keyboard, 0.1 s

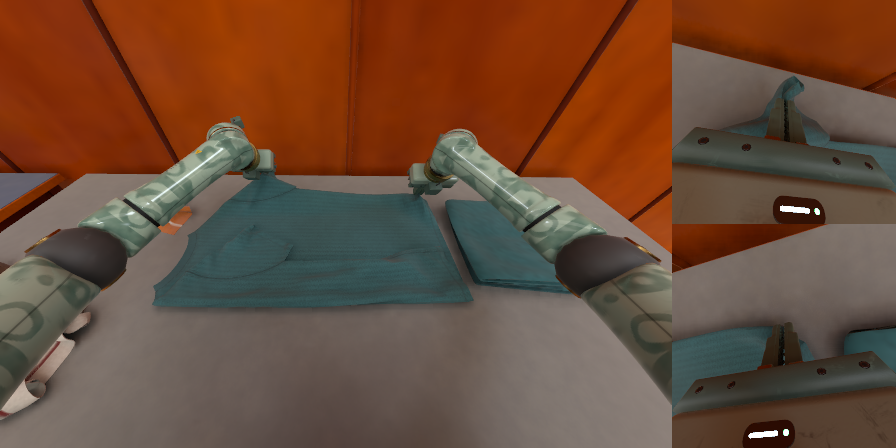R 246 402 541, 0 86 51, 100 1 -1, 4. L -215 358 585, 1 69 72, 100 0 -1, 3. Base. Head 0 45. Camera 1219, 0 71 71, 100 0 0

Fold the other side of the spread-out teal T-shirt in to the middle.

R> r4 s5 i1 L> r8 s10 x2
